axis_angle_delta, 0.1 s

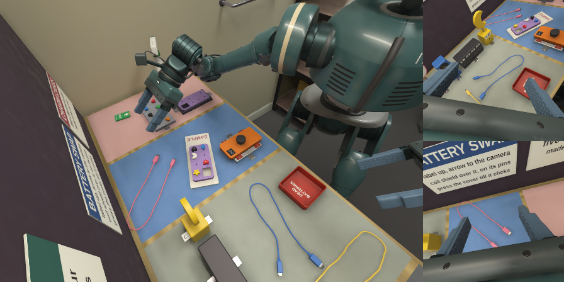R 426 -483 206, 70 -32 -64, -42 -91 0, 79. L 367 47 233, 39 -74 -55, -89 -14 -43, 110. Base. Camera 655 -103 584, -51 -36 -78, -51 86 -7

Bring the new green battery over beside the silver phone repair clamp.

right position: 0.2 -3.1 -1.3; rotation: 0.16 0.00 -0.99 9.1
base: 0.0 0.0 0.0
